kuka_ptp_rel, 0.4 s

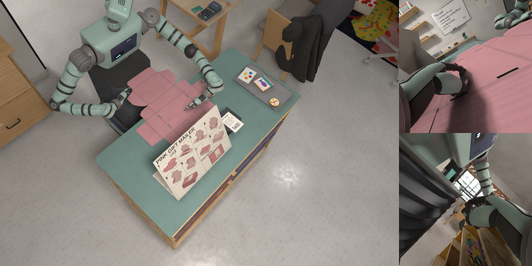R joints 0 49 -14 131 130 -77 -49, 251 -123 771, -15 57 -81, -9 81 58, 0, tips 28 66 79, 24 92 102, 4 34 54. L joints 69 31 -32 51 139 -98 -31, 597 82 805, -28 -38 -88, -14 93 -35, 0, tips 27 -65 79, 25 -94 101, 5 -34 53. Torso joints 151. Base. Camera 1203 -600 2239, -28 36 -89, 73 68 5

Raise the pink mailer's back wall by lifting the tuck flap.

R: PTP_REL {A1 0.32, A2 1.03, A3 0.61, A4 1.66, A5 -0.01, A6 0.71, A7 1.58}
L: SET_index({index_x -1.1, index_y 2.9, index_z 0.8})
